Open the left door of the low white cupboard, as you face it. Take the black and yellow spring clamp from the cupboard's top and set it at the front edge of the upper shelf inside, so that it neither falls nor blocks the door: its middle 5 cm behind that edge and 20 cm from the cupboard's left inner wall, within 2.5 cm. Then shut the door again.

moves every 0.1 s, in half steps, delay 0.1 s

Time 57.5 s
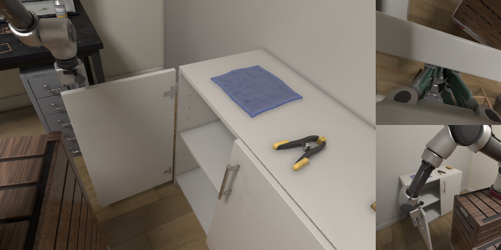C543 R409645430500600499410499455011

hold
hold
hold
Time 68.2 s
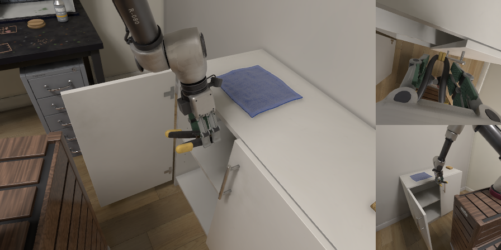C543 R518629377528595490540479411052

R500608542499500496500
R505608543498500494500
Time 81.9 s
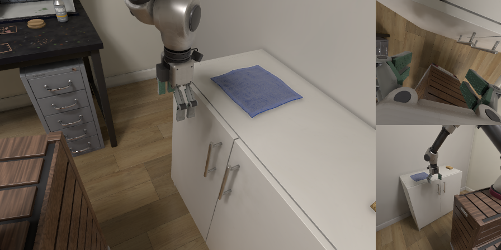C543 R497611389500600500546500411112

hold
hold
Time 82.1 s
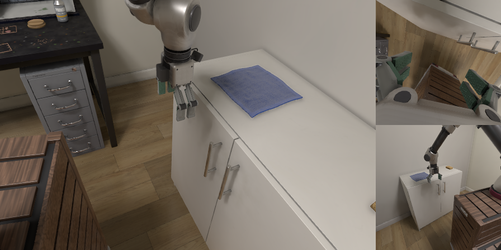C543 R497611389500600500546500411112

hold
hold
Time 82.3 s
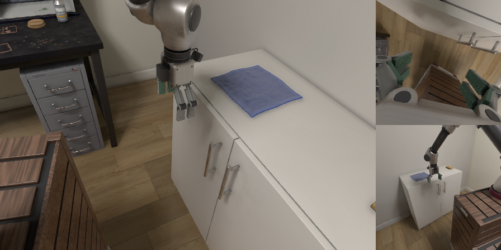C543 R497611389500600500546500411112

done
